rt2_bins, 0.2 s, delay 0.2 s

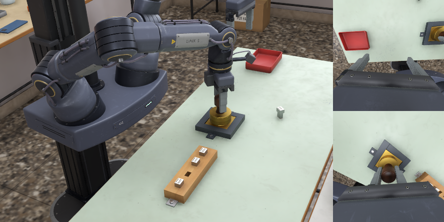R 463 70 74, 0 0 -100, 76 -65 0, 35. L 385 319 198, 0 0 -100, 0 -100 0, 110. Base. Camera 1064 -891 782, -55 64 -54, 79 61 -7

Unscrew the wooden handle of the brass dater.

0 128 129 128 128 128 128 139 128 128 128 128 128 128 0 128 128 128
